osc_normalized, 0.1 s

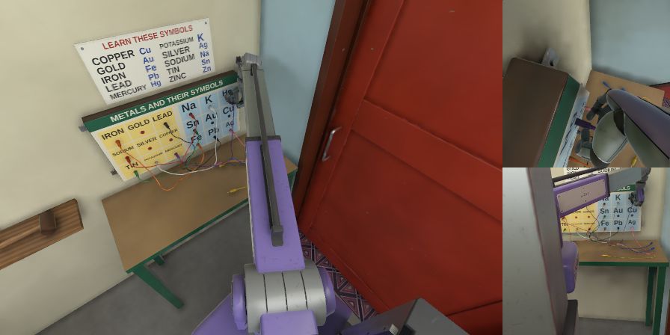R 748 -446 277, 53 60 -60, -14 -63 -76, 1, tips 16 32 104, 18 64 105, 7 33 78, -8 30 71, -18 31 63. Base. Camera 13 115 855, 48 -46 -75, -69 -72 0

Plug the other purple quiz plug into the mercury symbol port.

[-0.019, 0.007, -0.010, 0.000, 0.000, 0.000, 0.98, 0.000, 0.000, 0.000, 0.000, 0.000, 0.000, 0.000, 0.000, 0.000, 0.000, 0.000, 0.000, 0.000, 0.000, 0.000, 0.000, 0.000, 0.000]
